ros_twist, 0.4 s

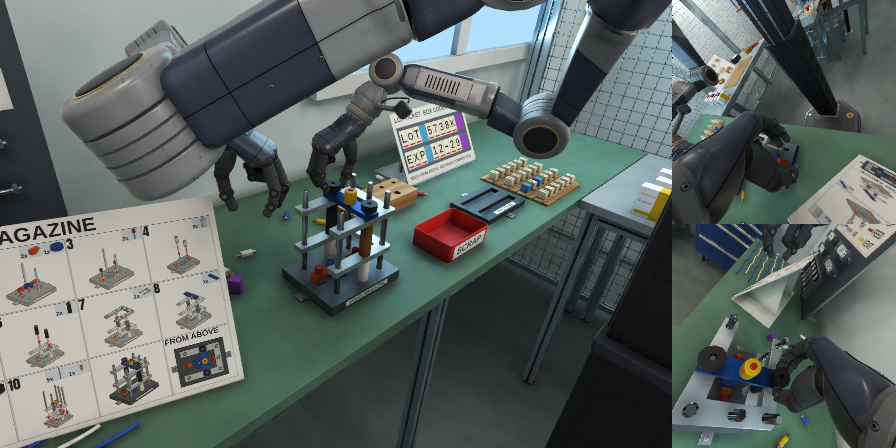R 472 -12 201, 0 1 -100, 28 96 0, 23, tips 14 28 124, 24 67 125, 6 65 125, -10 42 58, -22 41 53. L 397 234 270, 0 0 -100, 75 67 0, 39, tips 15 -20 124, 24 -74 125, 6 -74 125, -10 -40 66, -22 -39 60. Base. Camera -118 569 608, 60 -61 -52, -69 -72 5

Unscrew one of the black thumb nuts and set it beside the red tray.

right_twist: {linear: {x: -0.001, y: 0.002, z: 0.000}, angular: {x: 0.02, y: -0.01, z: 2.09}}
right_gripper: {position: 0.008}
right_thumb: {thumb_x: -0.003, thumb_y: -0.022, thumb_z: 0.007}
right_index: {index_x: 0.002, index_y: 0.012, index_z: 0.003}
right_middle: {middle_x: 0.000, middle_y: 0.009, middle_z: 0.005}
right_ring: {ring_x: 0.001, ring_y: 0.003, ring_z: -0.004}
right_little: {little_x: -0.001, little_y: 0.003, little_z: -0.003}
left_twist: {linear: {x: 0.000, y: 0.000, z: 0.000}, angular: {x: 0.00, y: 0.00, z: 0.00}}
left_gripper: {position: 0.040}
left_thumb: {thumb_x: 0.000, thumb_y: 0.000, thumb_z: 0.000}
left_index: {index_x: 0.000, index_y: 0.000, index_z: 0.000}
left_middle: {middle_x: 0.000, middle_y: 0.000, middle_z: 0.000}
left_ring: {ring_x: 0.000, ring_y: 0.000, ring_z: 0.000}
left_little: {little_x: 0.000, little_y: 0.000, little_z: 0.000}
cmd_vel: {linear: {x: 0.000, y: 0.000}, angular: {z: 0.000}}
